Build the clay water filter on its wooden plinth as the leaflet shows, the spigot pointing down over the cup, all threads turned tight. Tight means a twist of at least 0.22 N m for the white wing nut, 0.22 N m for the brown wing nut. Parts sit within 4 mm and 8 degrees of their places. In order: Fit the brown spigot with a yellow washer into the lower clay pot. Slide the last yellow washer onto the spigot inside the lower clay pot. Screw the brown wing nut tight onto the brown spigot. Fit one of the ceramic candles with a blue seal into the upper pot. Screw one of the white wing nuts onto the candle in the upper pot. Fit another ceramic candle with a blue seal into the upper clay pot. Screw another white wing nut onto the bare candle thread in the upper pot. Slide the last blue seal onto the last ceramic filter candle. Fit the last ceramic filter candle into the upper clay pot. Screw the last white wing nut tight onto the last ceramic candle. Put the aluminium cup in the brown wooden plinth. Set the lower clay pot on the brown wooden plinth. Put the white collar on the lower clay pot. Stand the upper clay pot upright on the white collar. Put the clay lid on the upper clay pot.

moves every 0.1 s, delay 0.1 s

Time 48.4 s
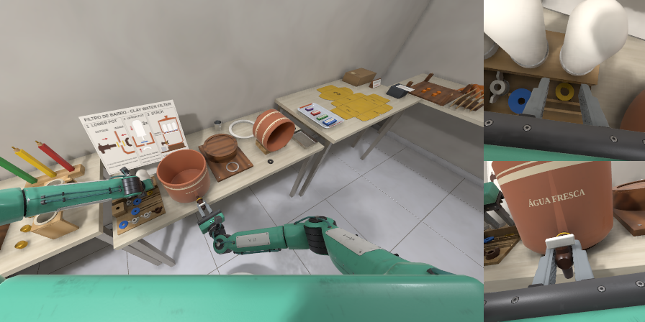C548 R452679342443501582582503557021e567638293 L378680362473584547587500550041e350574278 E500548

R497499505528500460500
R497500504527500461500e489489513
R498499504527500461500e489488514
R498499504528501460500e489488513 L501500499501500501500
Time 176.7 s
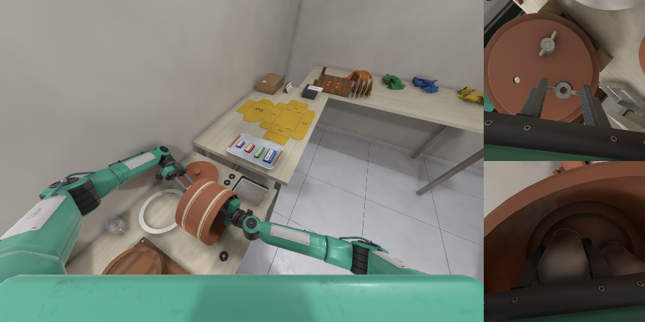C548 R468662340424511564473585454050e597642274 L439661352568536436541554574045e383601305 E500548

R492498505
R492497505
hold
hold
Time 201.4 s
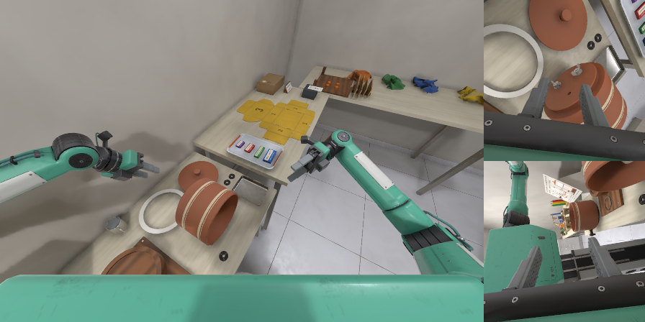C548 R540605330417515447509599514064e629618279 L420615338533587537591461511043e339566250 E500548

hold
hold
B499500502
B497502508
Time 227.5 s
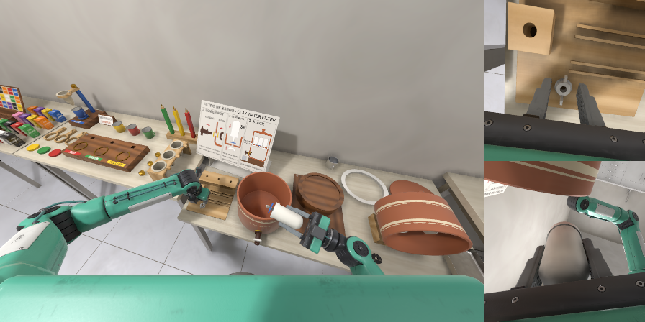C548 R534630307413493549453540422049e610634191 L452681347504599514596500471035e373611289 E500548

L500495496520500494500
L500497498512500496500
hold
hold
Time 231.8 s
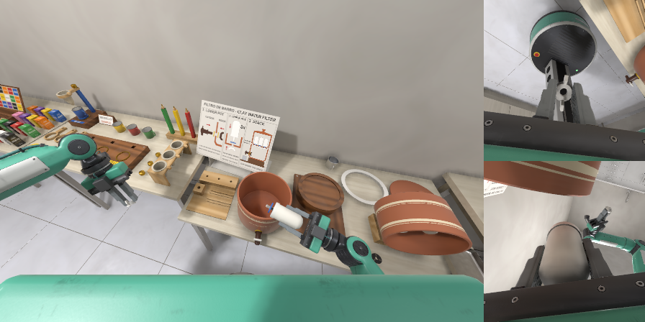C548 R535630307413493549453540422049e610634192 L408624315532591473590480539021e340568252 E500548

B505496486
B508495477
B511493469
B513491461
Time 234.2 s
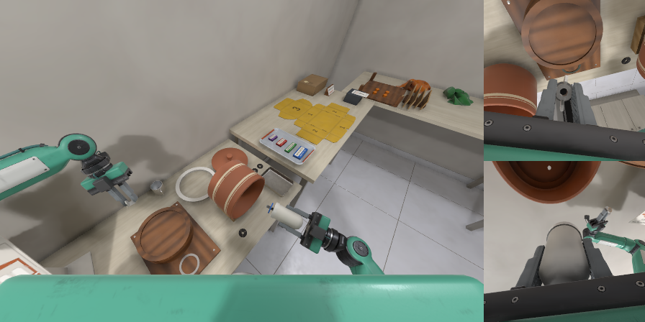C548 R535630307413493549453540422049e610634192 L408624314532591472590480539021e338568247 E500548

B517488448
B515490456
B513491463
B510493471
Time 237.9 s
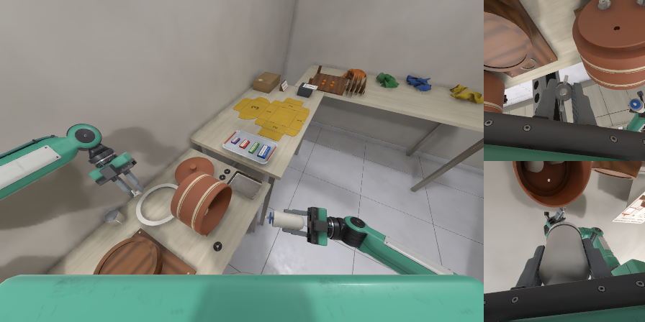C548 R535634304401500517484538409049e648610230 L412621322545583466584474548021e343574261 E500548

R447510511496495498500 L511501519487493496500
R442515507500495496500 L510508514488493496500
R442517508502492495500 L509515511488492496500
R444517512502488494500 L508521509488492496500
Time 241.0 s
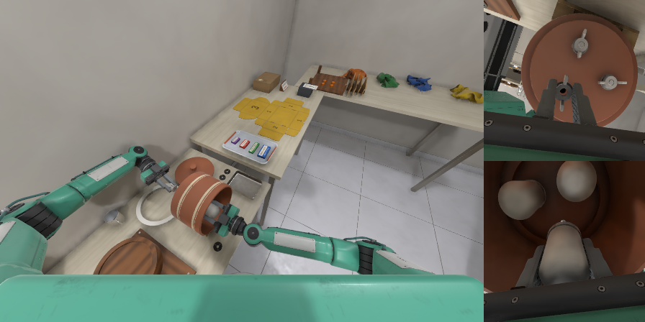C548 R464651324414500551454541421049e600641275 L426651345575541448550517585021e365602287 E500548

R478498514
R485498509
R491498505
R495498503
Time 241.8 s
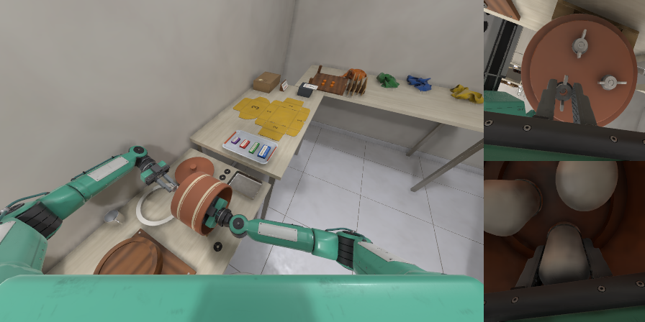C548 R451650332414500552453541422049e588641282 L426652345575541448550517585021e366602286 E500548

R501498499
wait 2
R497498501
R493498504
R491499505
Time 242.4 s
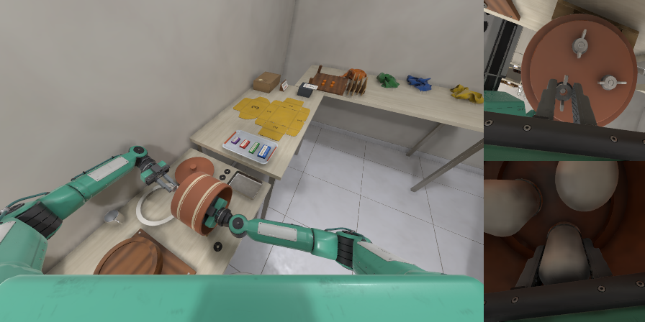C548 R451650332414501552453541422049e588641282 L426652345575541448550517585021e366602286 E500548

R493499504
R497498502
R500498500
hold
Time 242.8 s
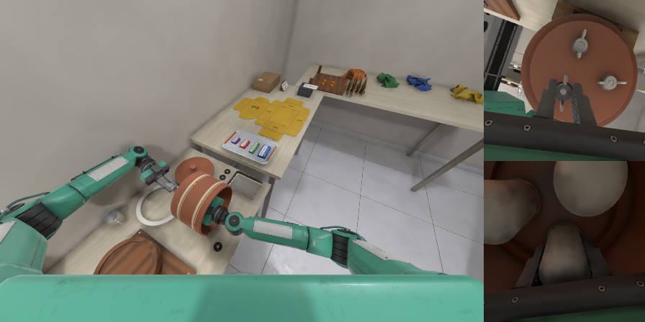C548 R448650334414501551453541421049e585642283 L426652345575541448550517585021e366602286 E500548

hold
L507497498
L513494496500499501500
L514495495
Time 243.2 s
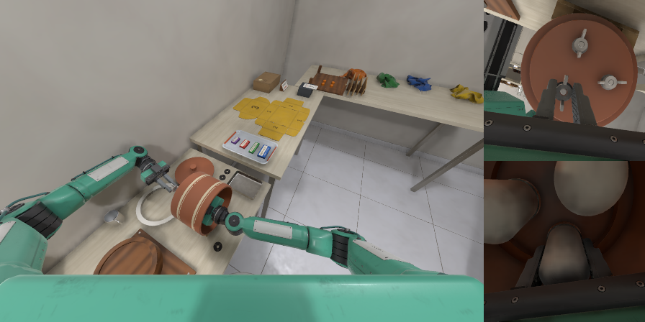C548 R448650334414500551453541422049e584642283 L427651345575541448550517585021e366602286 E500548

L511497495
L509498495
L507498496
L505499496
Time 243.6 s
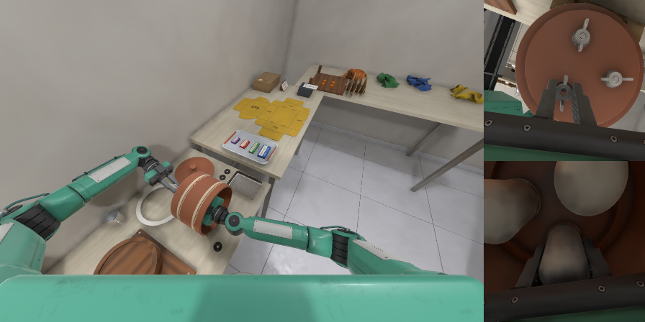C548 R448650335414501551453541422049e584642284 L431650343575542449549518585021e365602285 E500548

L505499497
L504499497
hold
hold
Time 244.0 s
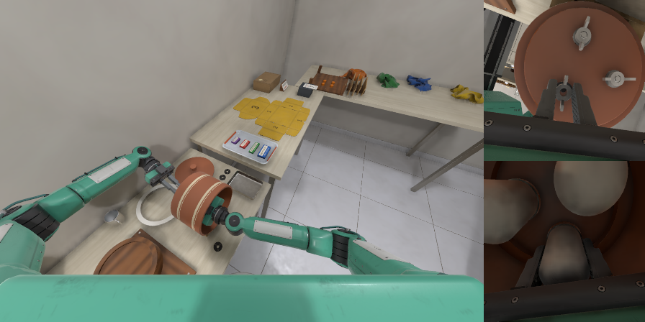C548 R448650334414501551453541422049e585642283 L433650342575542449549518586021e365602285 E500548

L503500498
L502501499499501500500
L502501499494501503500
R499497500501500501500 L502499500491500506500
L502498500498500502500
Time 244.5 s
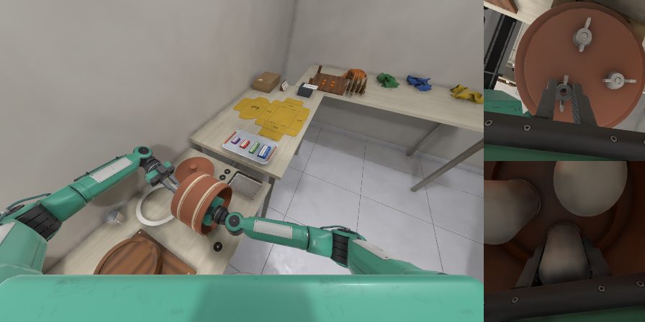C548 R448651334414501552453541422049e585641284 L433650342574541447549521584021e366602286 E500548

L502497499506500497500
L501497497501500499500e499498500
L501497496494500503500e502497506
L501499497499500500500e501499503
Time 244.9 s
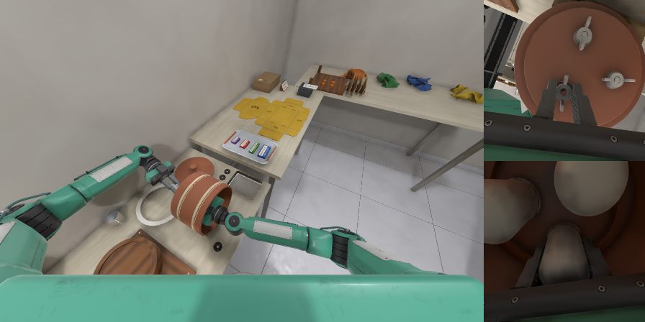C548 R448650334414500551453541422049e584642283 L433650343573542447549522584021e365602287 E500548

L501500497506500496500
L501501496501500499500
L501501497494500504500
L503501499499500501500
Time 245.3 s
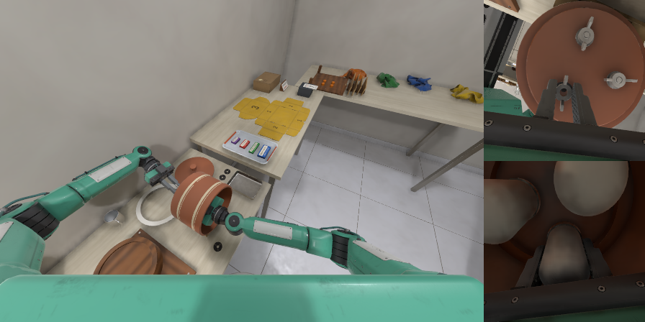C548 R448650334414500551453541422049e584642283 L432650342574541447549522585021e365601286 E500548

R500498501 L505500499507500496500
L506499498507500496500
L506499497
L506499497
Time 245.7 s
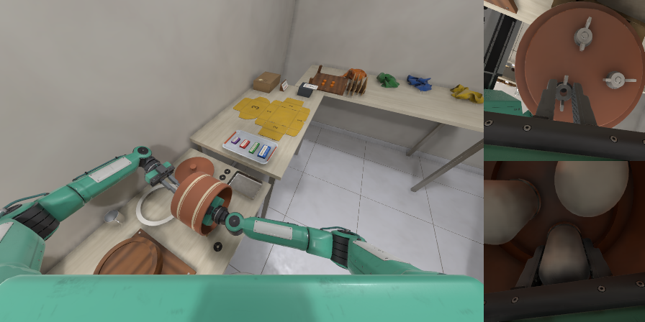C548 R448650334414500551453541422049e585642283 L433650342574542448549519585021e365601285 E500548

hold
hold
L503501498
L501502499499500499500
L502501500494500503500
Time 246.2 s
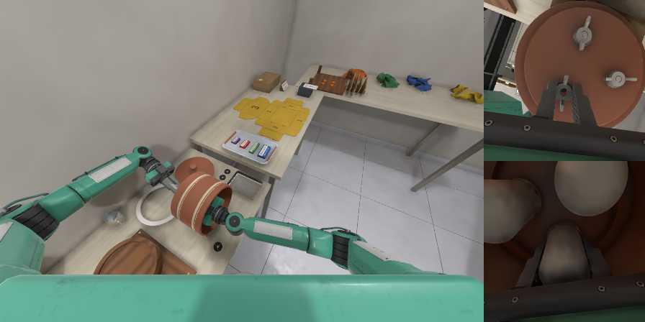C548 R448650334414500552453541422049e585642283 L433650342574542448549518585021e365602285 E500548

L503499500491500506500
L503497500499500501500
L503496500506499496500
L502495499501499499500
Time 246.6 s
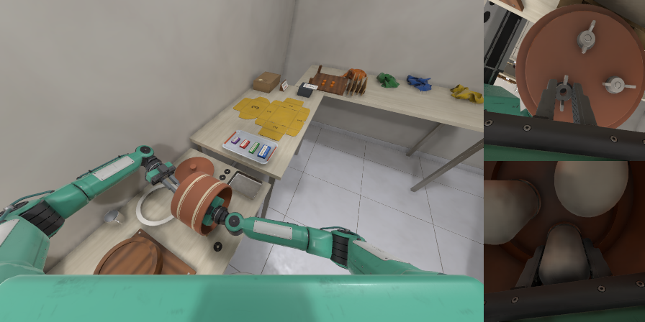C548 R448650334414500552453541422049e584642283 L433650342573541445549525584021e366602287 E500548

L501496497494500503500
L501498496499500500500
L501500496506500496500
L500502496501500499500
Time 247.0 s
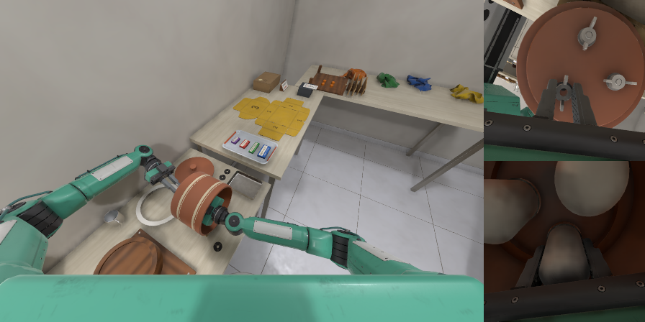C548 R447650334414500551453541422049e584642282 L432649342573541446548525584021e365601286 E500548

L501503496494500504500
L504501499499500501500
L506500500507500496500
L506499498507500496500
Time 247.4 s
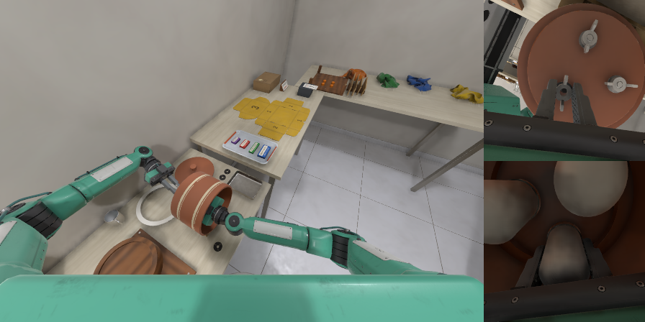C548 R448650335414500552453541422049e584642283 L432650342573541445548526584021e365602286 E500548

L507498497
hold
hold
hold
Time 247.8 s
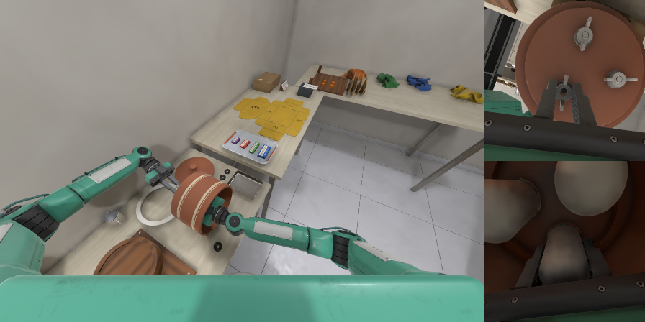C548 R448650334414500552453541422049e585642283 L433650342575542448549518585021e365602285 E500548

L503501499
L502502500
L502501501495500503500
L503499501491500505500
L502496502498500501500
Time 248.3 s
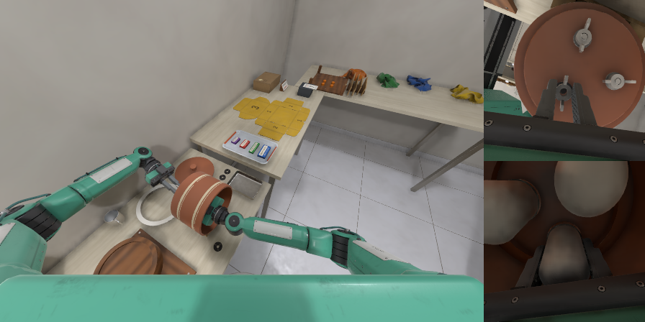C548 R448651335414500552453541422049e584642283 L433651342574541447549521585021e366602286 E500548

L502494502506499496500
L501494500502499499500
L500494497494499503500
L500495497498500500500
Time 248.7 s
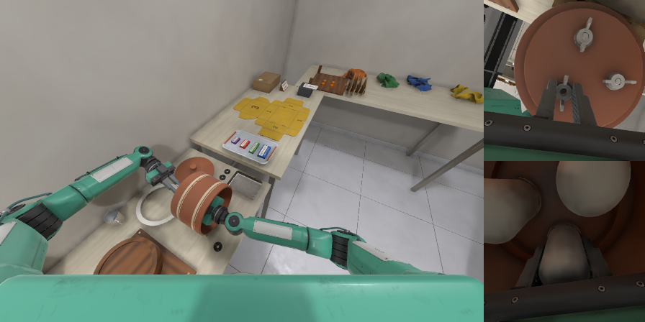C548 R448650335415500552453541422049e584642283 L433650343574542447549522585021e366602286 E500548

L500497496506500495500e496498496
L499499496501500498500
L499500496493501503500
L502500499498501500500
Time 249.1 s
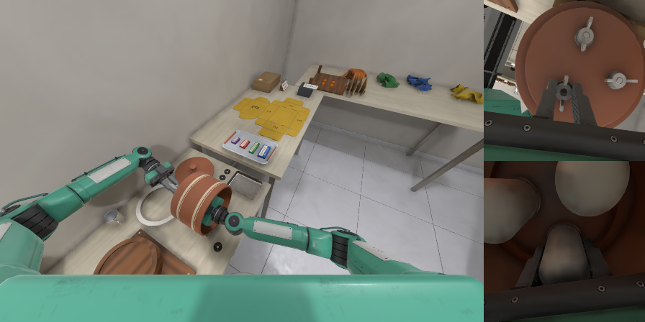C548 R447650334414500551453541421049e584642283 L433650342574541447548522585021e365601285 E500548

L504500500507500496500
L504499499507500496500
L503498498
L503498498501500500500
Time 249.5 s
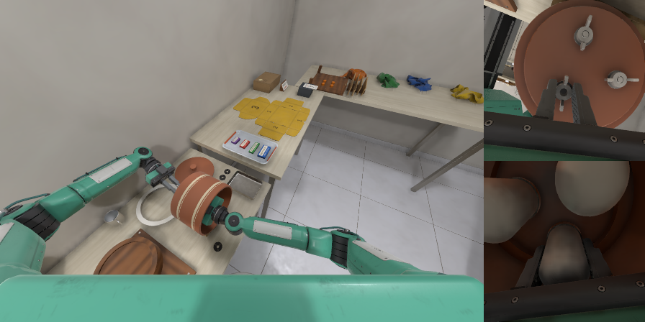C548 R447650335414500551453541422049e584642283 L433650342575541448549519585021e365602285 E500548

hold
hold
L502499499506500496500
L502500500512500493500
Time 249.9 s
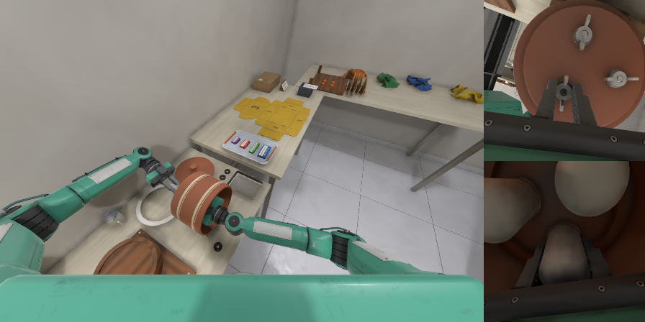C548 R448650334414500551453541422049e584642282 L434650342575542449549517586021e365602285 E500548

L501500500515500492500
L501500499515501492500
L501500499515500492500
L502499500514500492500
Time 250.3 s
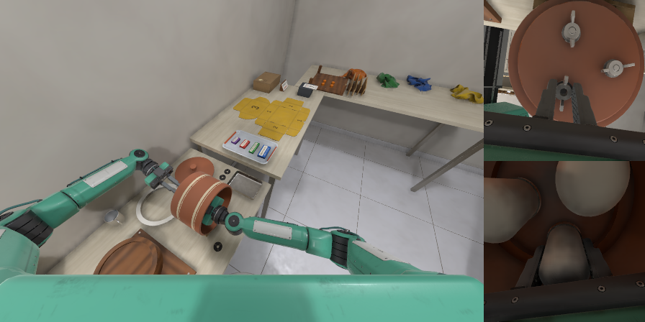C548 R447650335414500552453541422049e584642283 L434650342580542457550495586021e362603281 E500548

L501499500508500495500
L499499501503500498500
L498499501
L498499501
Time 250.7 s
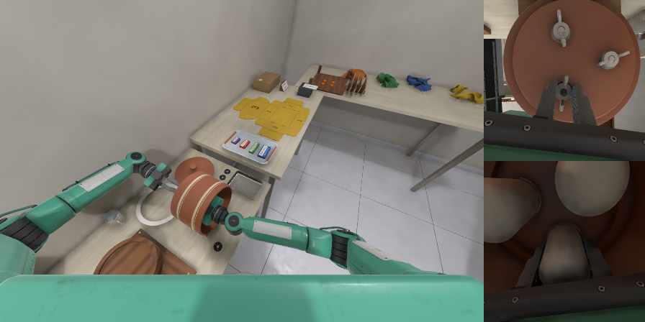C548 R447650335414500552453541422049e584642283 L433650343583541462549479585021e361604278 E500548

hold
hold
hold
L503499497491501499500
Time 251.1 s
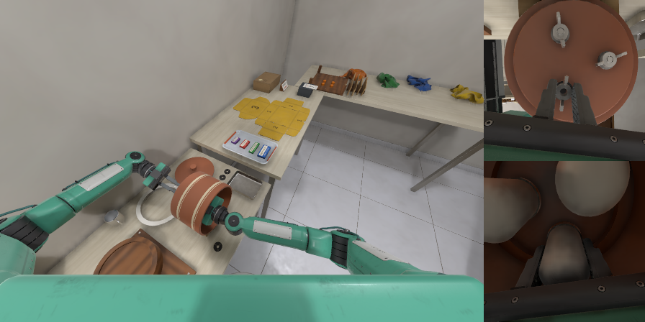C548 R447650335414500552453541422049e584642283 L433650343583541462549479585021e361604278 E500548

L505499495483502498500
L505499496481501501500
L503498497483500506500
L503498497484500509500
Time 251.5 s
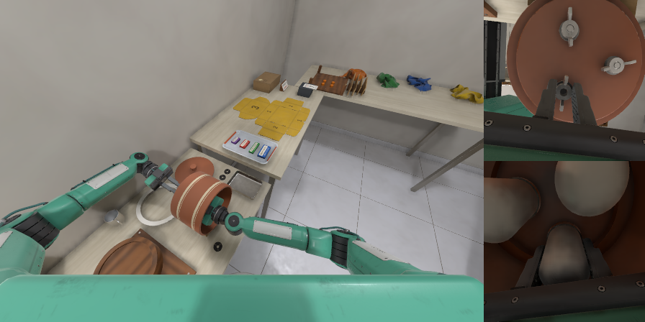C548 R447650335414500552453541422049e584642283 L434651342583532454550496587021e365606281 E500548

L502499497487500508500e505496512
L502498498492500505500
hold
hold
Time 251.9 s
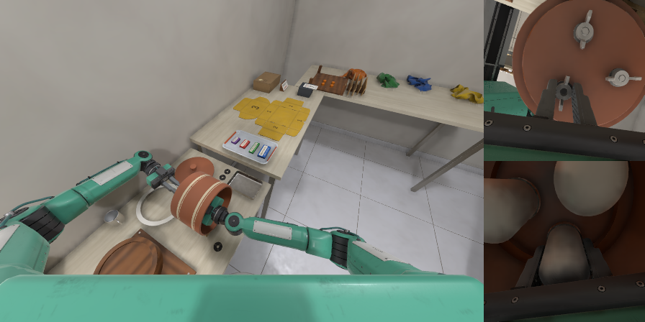C548 R447650335414500552453540421049e584642283 L434650341579531448550517585021e366604285 E500548

L502499500506500497500
L501499500512500493500
L501499500515500491500
L501499500515500491500
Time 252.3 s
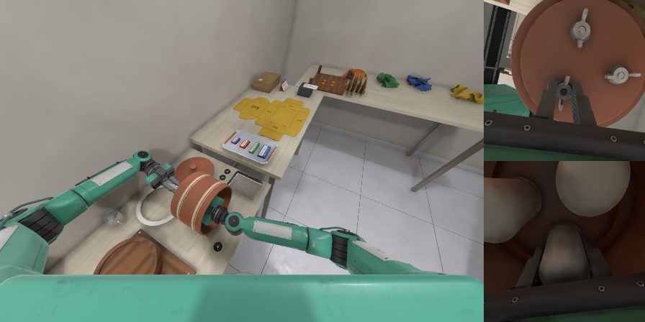C548 R447650335414500552453541422049e584642283 L434650342581532450550508586021e366605284 E500548

L501499500515500492500
L501499500514500493500
L500499500509500495500
L498499501
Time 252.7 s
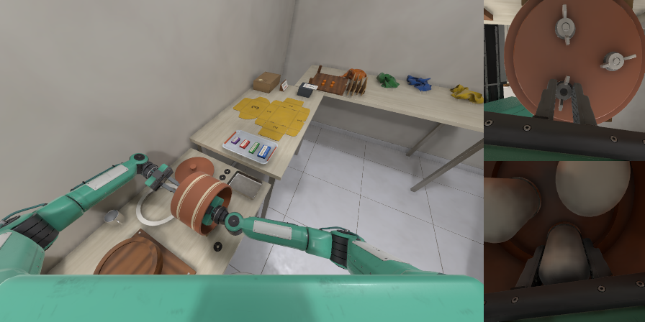C548 R447650335414500552453541422049e584642283 L434650342585531457550483585021e364606280 E500548

L497499501
L497499502
hold
L497499501
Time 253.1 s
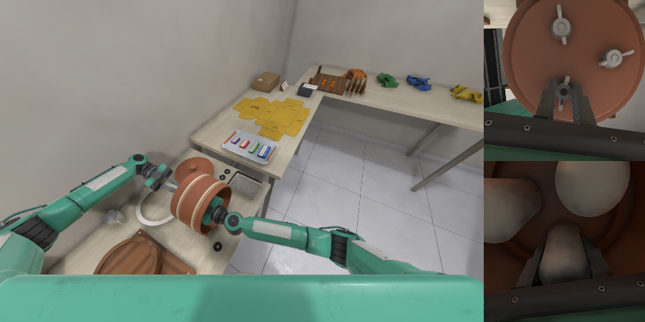C548 R447650335415500552453541422049e583642283 L434651342585531458549479584021e364607280 E500548

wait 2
Le498493504
Le496486508
L497498501e495483510
Le496482510
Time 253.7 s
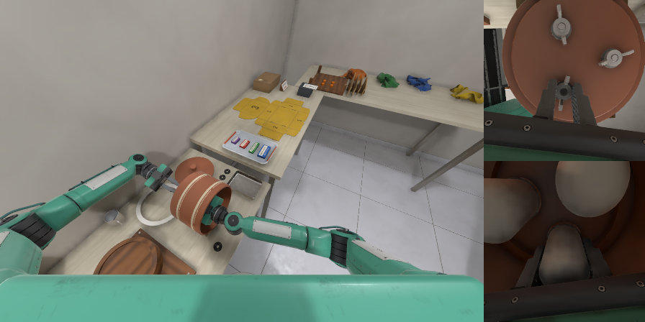C548 R447650335414500552453541422049e583642284 L434650342585531458549479585021e363604281 E500548

Le496480511
Le497481511
Le498483510
hold
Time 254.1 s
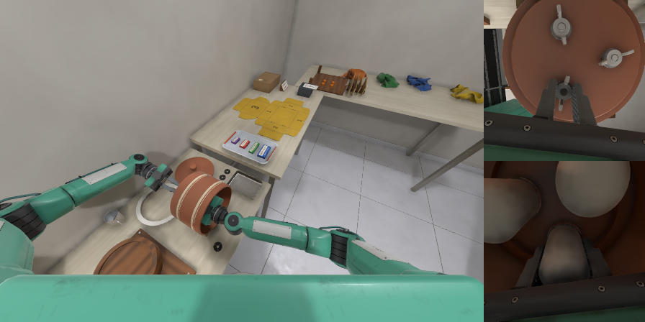C548 R447650335414500552453541422049e583642283 L434650342585530458549479585021e361596284 E500548

hold
hold
L498499501500500501525
L499498499501499502500
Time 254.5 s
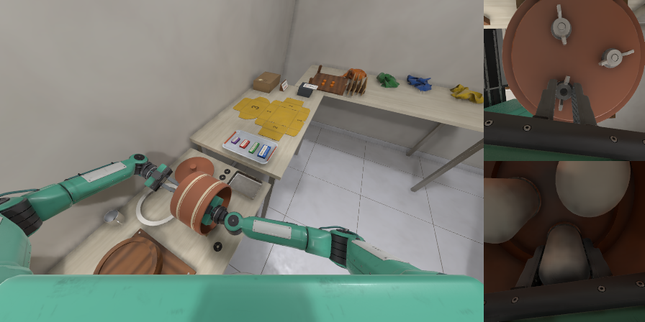C548 R447650335414500552453541422049e583642283 L434650342585531458549479585021e360594285 E500548

L497498495503498506500
L495497492505498509500
L496491493502499508500
L498486495498499505500
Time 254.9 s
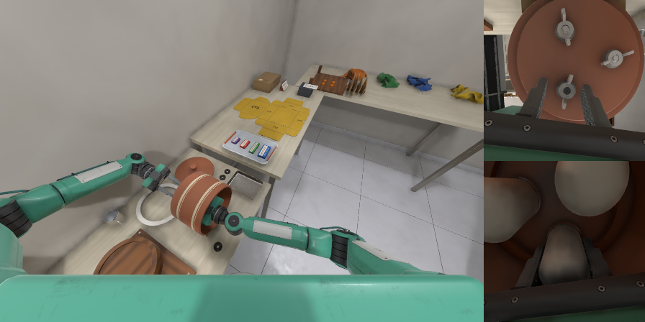C548 R447650335414500551453541422049e584642283 L432650341584539461549480585046e357591282 E500548

L498485493496500503500
L495488489496500502500
L493493486496500502500
L493498484496500502500
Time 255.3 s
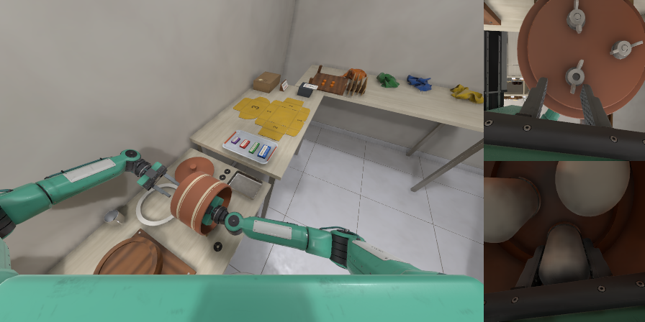C548 R447650335414500551453541422049e584642283 L431645338582542460549486586046e354587280 E500548

L494503485496500502500
L495508487495501503500e499498499
L497511492495501503500e503501505
L500513497496500503500
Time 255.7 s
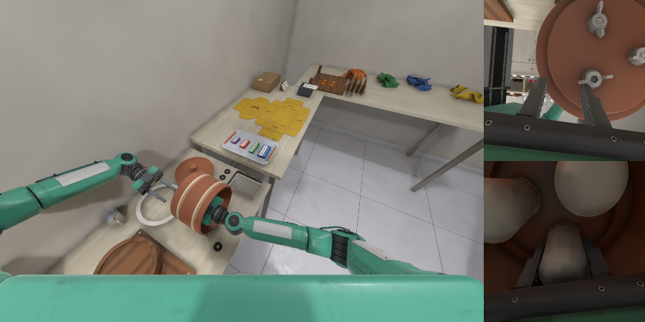C548 R447650335414500551453541422049e584642284 L428646333580542457550493587046e352585277 E500548

L501514499496500502500
L502515499496500503500
L504513503496500503500
L506510507496500503500
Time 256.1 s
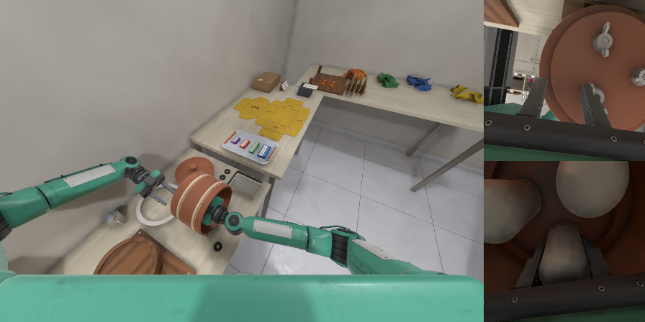C548 R447650335414500552453541422049e584642284 L428652332579542455550500587046e354587279 E500548

L509505511496500503500
L510500513496500503500
L510494513
L509490512
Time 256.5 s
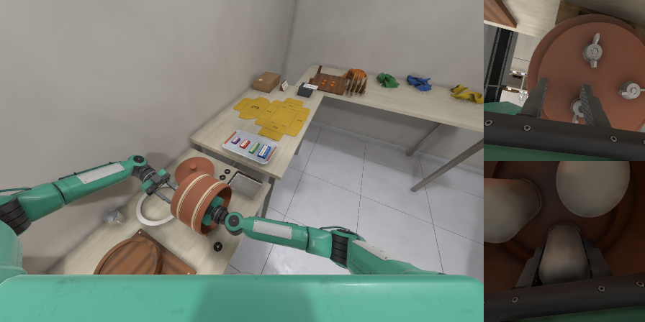C548 R448650335415500552453541422049e584642283 L430655336577542452550507586045e359590285 E500548

L506486508
L504483504
L503481501
L502481500
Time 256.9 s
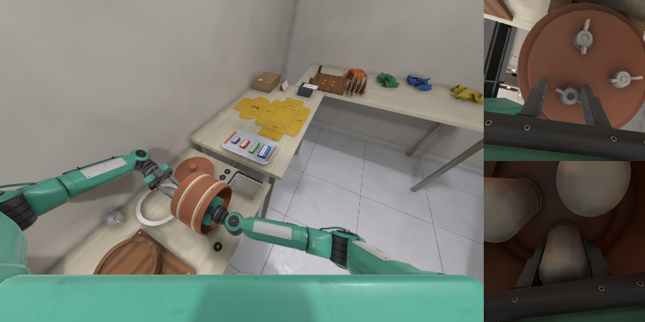C548 R447650335415500552452541422049e584642283 L432651340576542451550509586045e360589287 E500548

L501480497
L496485490e492490493
L493490486
L492496484
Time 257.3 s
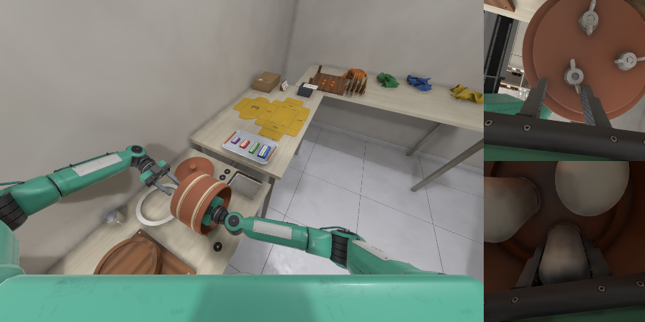C548 R447650334414500551453541422049e584642283 L432644339577542452550508586046e357586285 E500548

L493502484
L494507485
L496512489
L498515494
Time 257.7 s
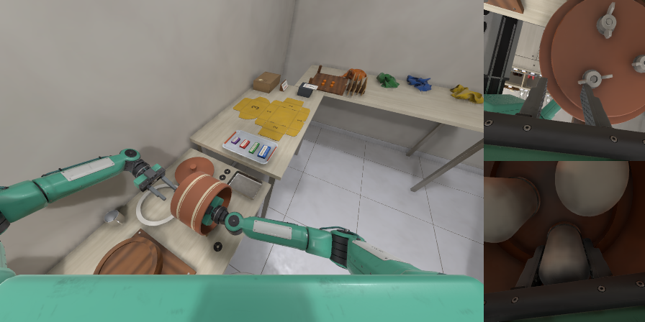C548 R447651335414500551453541422049e584642283 L429645333577542452550508586046e354584280 E500548

L500516497
L501516499
L504515503
L506512507
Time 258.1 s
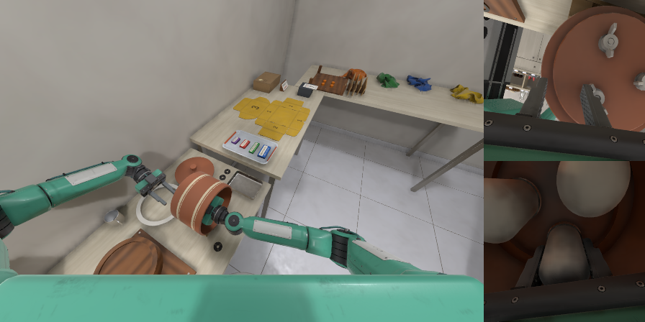C548 R447650335414500552453541422049e584642283 L428651332577542452550508586046e355587280 E500548

L509507512
L510502514
L510495514
L509490512
